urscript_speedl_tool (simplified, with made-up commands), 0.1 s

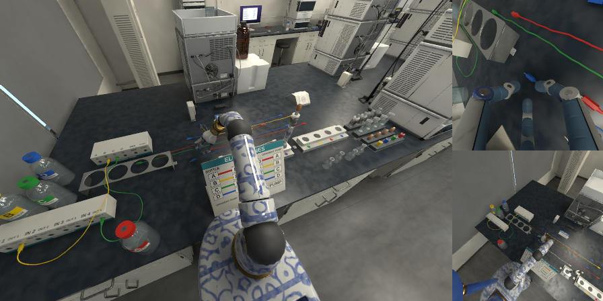R -167 709 631, -63 75 -22, 68 66 32, 30, tips 0 -23 147, 20 11 147, -20 11 147. Base. Camera 795, 0 75 66, 100 0 0

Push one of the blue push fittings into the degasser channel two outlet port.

speedl(in_tool([-0.015, 0.051, 0.047, 0.02, -0.01, 0.15]), a=5)
rq_move(201)
set_thumb([0.000, 0.000, 0.000])
set_index([0.000, 0.000, 0.000])
set_middle([0.000, 0.000, 0.000])
set_base([0.000, 0.000, 0.00])
